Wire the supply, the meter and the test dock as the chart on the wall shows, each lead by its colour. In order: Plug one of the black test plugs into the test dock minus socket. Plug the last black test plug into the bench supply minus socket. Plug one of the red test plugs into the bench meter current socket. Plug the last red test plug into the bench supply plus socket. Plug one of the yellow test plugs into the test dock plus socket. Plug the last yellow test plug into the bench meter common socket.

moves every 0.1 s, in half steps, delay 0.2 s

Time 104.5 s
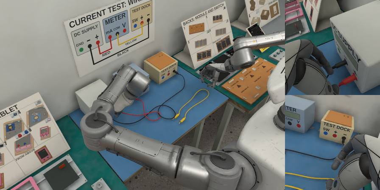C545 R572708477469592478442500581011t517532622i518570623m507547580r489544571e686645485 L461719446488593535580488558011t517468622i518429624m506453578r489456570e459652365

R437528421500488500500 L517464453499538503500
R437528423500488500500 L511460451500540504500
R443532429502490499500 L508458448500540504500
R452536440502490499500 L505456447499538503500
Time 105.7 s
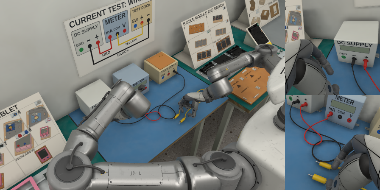C545 R546727446475593473427500568011t517532622i518570623m507547580r489544572e646677496 L470694416511593535598497478011t517468623i518430624m507453580r489457571e454632314

L503470468503526501500
L504480479502516499500
L501490488500508500500
hold
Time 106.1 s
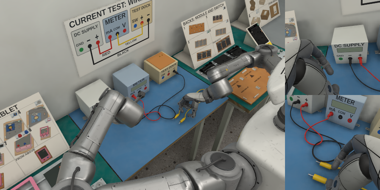C545 R546727445474593473427500568011t517532622i518570623m507547580r489544571e647678496 L471687407516593534590500456011t517468623i518430624m507453580r489457571e460628296

L502498499
hold
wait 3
R504498500 L504500500
R505498502
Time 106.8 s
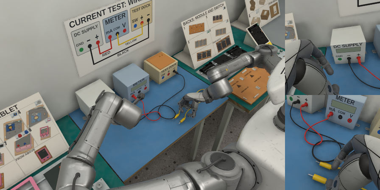C545 R546727446474593473427500568011t517532622i518570623m507547580r489544571e646677496 L471685406518593533588500453011t517468623i518430624m507453580r489457571e461627293

L504498500
hold
hold
R497508493
R491516489
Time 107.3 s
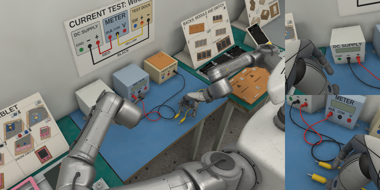C545 R547727446474593473427500568011t517532622i518570623m507547580r489544571e647677496 L471686406518593533588500452011t517468623i518430624m507453580r489457571e461627294

R487522486
R488526483
R494526487500502500500
R499522494t500501500i500499500
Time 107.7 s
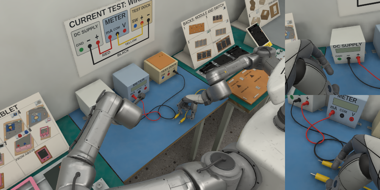C545 R545730444475593473427500568011t517532622i518570623m507547580r489544571e644680495 L471686406518593533588500453011t517468623i518430624m507453580r489457571e461627294

R502514499500500500500t501504500i501496500
R502510499
Rt501505500i500496500
R500506500t501504500i500497501
